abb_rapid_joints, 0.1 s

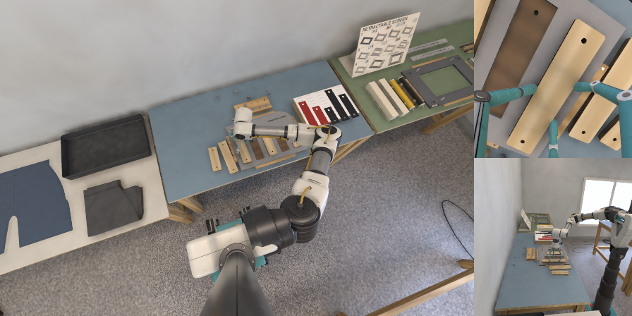R joints 62 49 -86 111 66 -78 -28, 514 -193 32, 2 4 -100, -2 100 4, 69, tips 0 -36 200, 37 22 199, -37 22 200. Torso joints 498. Base. Camera 29 -26 1137, 34 -11 -93, -30 -95 0
MoveAbsJ [61.6,48.7,-86.2,110.9,66.0,-78.0,-27.5], vmax, fine, tool0;
g_MoveTo 68.6;
Set_thumb [0.0,-35.7,200.2];
Set_index [37.0,22.1,199.2];
Set_middle [-37.2,22.3,199.7];
Set_torso [497.7];
Set_base [0.0,0.0,0.0];

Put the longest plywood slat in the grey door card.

MoveAbsJ [61.3,48.6,-86.2,110.5,66.1,-77.6,-27.9], vmax, fine, tool0;
g_MoveTo 53.7;
Set_thumb [0.0,-22.9,198.0];
Set_index [33.1,12.1,198.3];
Set_middle [-33.4,12.3,198.9];
Set_base [0.0,0.1,0.0];
